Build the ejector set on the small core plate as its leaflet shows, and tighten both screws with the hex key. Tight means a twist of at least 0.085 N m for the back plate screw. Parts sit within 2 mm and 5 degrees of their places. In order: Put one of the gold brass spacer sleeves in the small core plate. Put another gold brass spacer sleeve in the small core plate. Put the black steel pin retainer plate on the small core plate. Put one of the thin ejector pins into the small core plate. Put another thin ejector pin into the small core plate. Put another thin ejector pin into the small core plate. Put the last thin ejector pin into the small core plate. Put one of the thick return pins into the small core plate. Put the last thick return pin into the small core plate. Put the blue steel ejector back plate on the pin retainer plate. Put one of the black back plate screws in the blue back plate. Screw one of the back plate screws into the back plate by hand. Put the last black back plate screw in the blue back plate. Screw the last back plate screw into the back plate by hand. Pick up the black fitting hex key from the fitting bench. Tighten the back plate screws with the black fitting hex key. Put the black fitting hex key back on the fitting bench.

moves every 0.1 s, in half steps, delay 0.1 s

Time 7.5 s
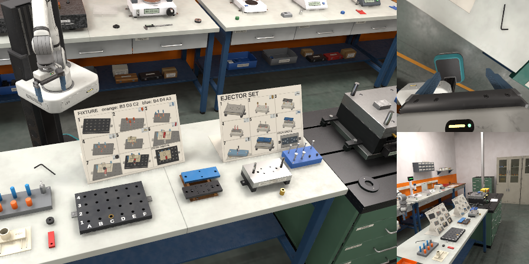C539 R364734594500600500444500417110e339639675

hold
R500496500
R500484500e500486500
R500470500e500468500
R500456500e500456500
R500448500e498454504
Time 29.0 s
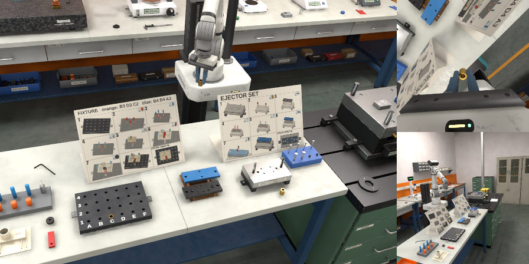C539 R525711594500600501410500544018e534608671

R563532402498526499500
R568532405498526499500
R573534409498526499500
R575534414498526499500
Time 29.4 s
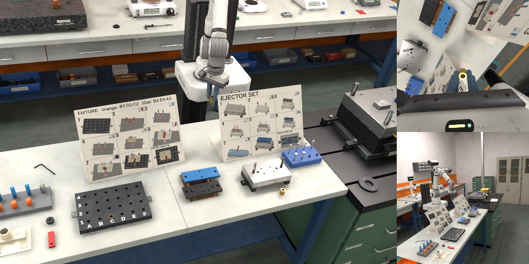C539 R538718575500600501420499560018e537612651

R578534416498524499500
R580534417498524499500
R580536417498526499500
R579534419498526499500
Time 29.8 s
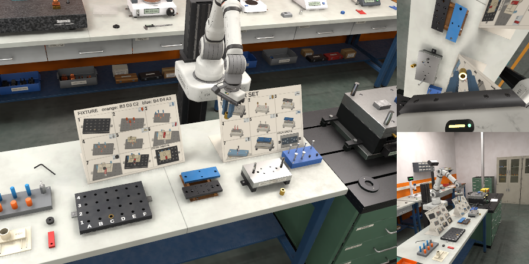C539 R554725558500600501432499573018e543619634

R579534419498526499500
R579534419500524500500
R578540421500526500500
R573550427498526499500
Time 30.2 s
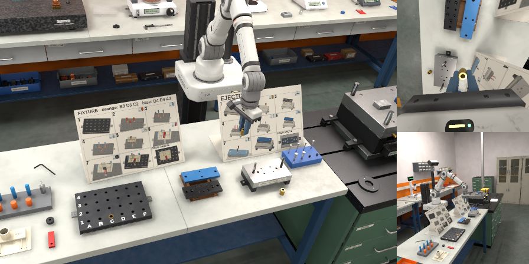C539 R571732542499600501446499584018e552631618

R558566442498526499500
R542578456498526499500
R522574473498522499500
R510560489498516499500
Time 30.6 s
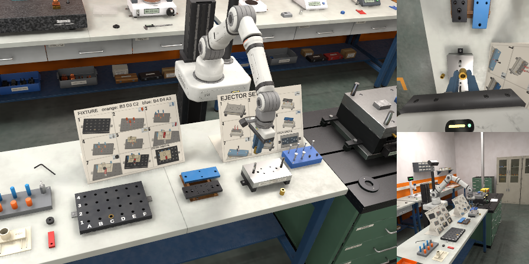C539 R582746531499600501462499593018e558644607

R501532498
hold
hold
hold
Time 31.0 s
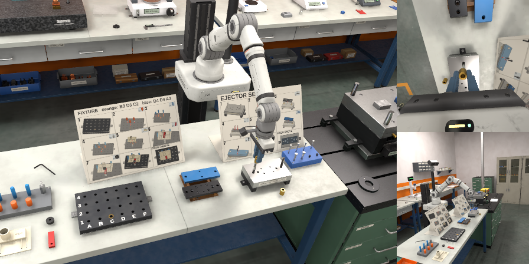C539 R583752530500600500467500594018e558646606

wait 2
R499502502
R498506504
R498510504
R499510502
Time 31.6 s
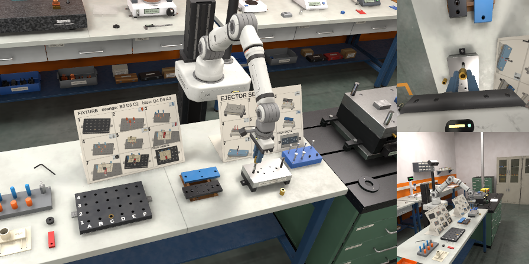C539 R583753530500600500467500594018e558646605

R499510502
R499508502
hold
R502502501
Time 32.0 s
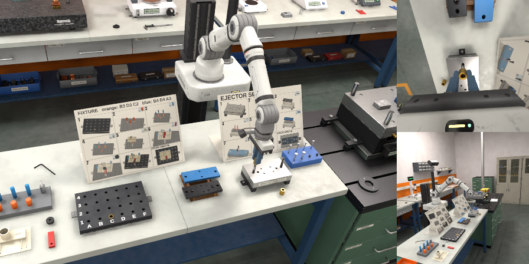C539 R582755531500600500467500594018e559646605

hold
hold
R502518501
R502536501
R502550501
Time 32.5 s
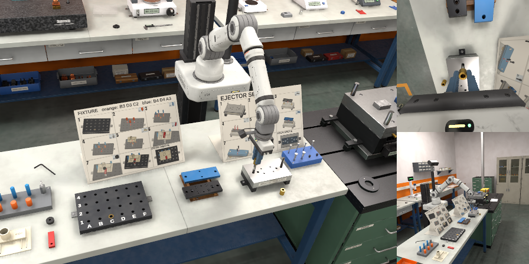C539 R582757531500600500467500594018e559648604

R502552501
R502544501
R502532501
hold
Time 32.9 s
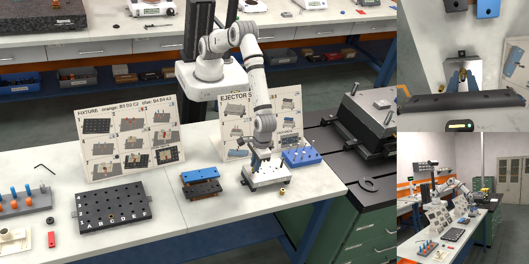C539 R582766530500600500467500594018e560653601

R502504501
hold
hold
R502500501500500500512
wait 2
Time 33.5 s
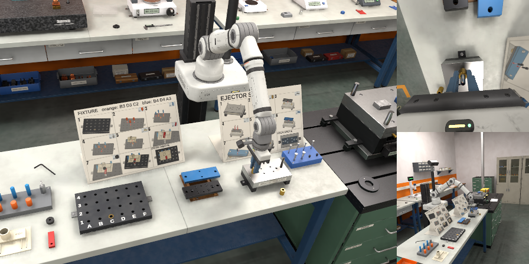C539 R582767530500600500467500594019e560653601

hold
hold
hold
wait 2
R499482502
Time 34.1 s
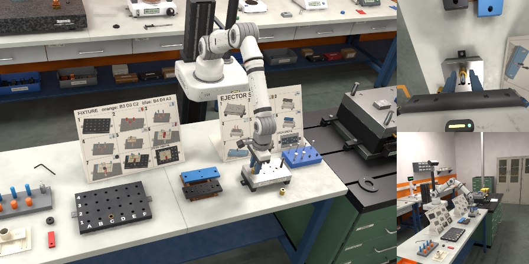C539 R583767531500600500467500594030e560653601

R500462500
R500438500
R505424498
R524418488
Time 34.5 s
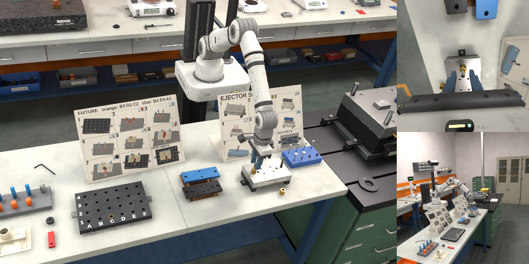C539 R583757530500600500467500594030e559647604

R547428477
R569478465
R581530460
R581568460
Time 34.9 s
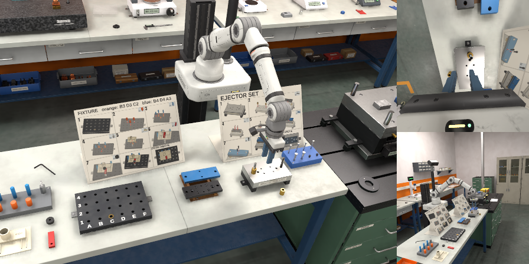C539 R595751524500600500467500594030e565653602

R578576461
R571580466
R562580471
R541570480
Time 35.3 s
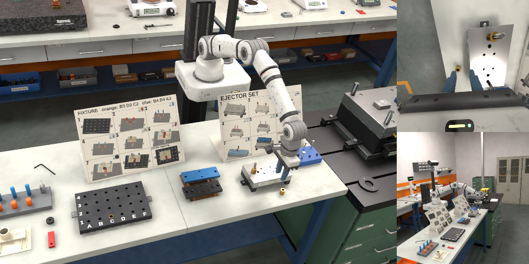C539 R610766517499600501467499594030e574673595

R522552488
R506526496
hold
hold
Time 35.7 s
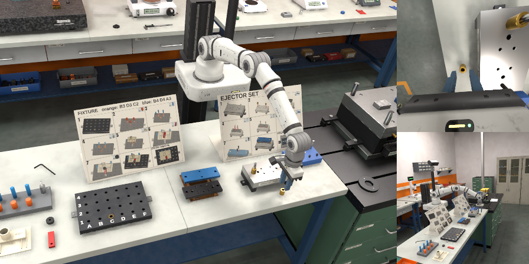C539 R613773516500600500467500594030e576680594

hold
R500516500
R500534500501498498500
R500542500
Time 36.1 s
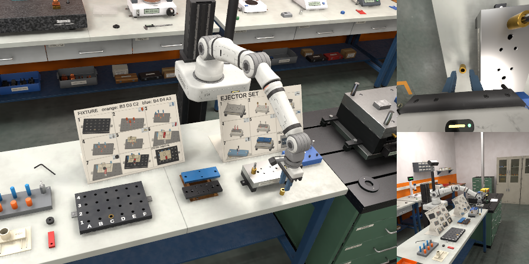C539 R613776516500600500466500594030e576682593

R498534499
R500518500
hold
R500500500
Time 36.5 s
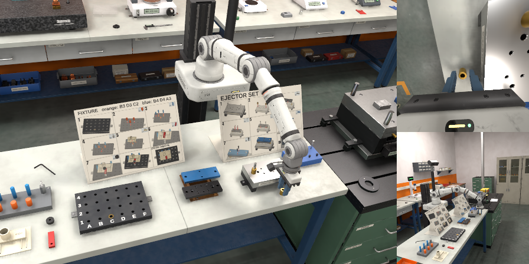C539 R613781516500600501466500594030e576685592

hold
R500498500498500499470
R500498500
hold
hold
